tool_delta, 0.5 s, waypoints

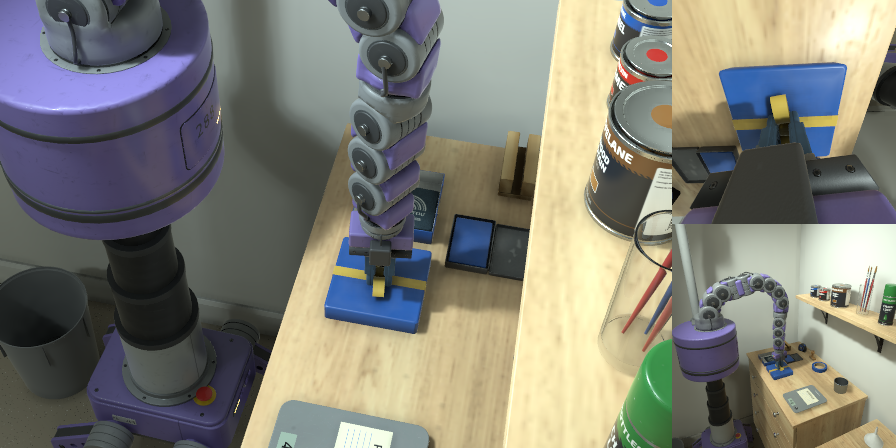R 68 1169 907, 0 100 -1, -100 0 8, 18. Camera 1212, 0 76 66, 100 0 0

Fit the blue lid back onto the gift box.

R493499469500499500482
